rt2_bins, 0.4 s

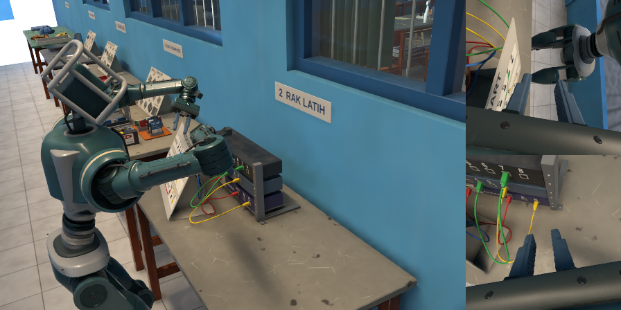R 465 -125 1052, 51 19 -84, 35 -94 -1, 23. L 444 199 1120, -55 -51 -66, -83 25 50, 34. Base. Camera -214 -1354 1742, 45 79 -41, 85 -52 -7

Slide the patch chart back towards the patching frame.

0 128 128 128 128 128 128 201 127 130 129 128 128 128 177 128 128 128
